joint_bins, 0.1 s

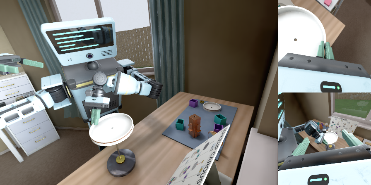R joints 103 64 0 121 -59 85 8, 342 -266 546, 48 81 -34, 87 -49 6, 110. L joints 109 5 -66 115 -117 94 50, 412 -114 250, 33 -43 -84, -78 -62 1, 5. Torso joints 375. Base. Camera 965 -141 589, -81 42 -40, 51 85 -14

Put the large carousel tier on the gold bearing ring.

127 128 129 128 128 128 128 255 126 128 127 128 126 127 128 11 128 128 128 128
